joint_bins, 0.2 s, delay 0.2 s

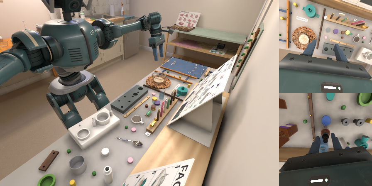R joints 85 61 -93 48 -87 84 -28, 499 -578 101, -1 0 -100, -26 97 1, 37. L joints 108 73 -86 122 -86 95 -130, 406 304 275, 27 0 -96, 1 -100 0, 60. Torso joints 364. Base. Camera 770 -457 605, -44 68 -59, 82 57 4

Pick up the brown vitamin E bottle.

126 127 128 127 128 127 127 85 128 128 128 128 128 128 128 138 128 128 128 128
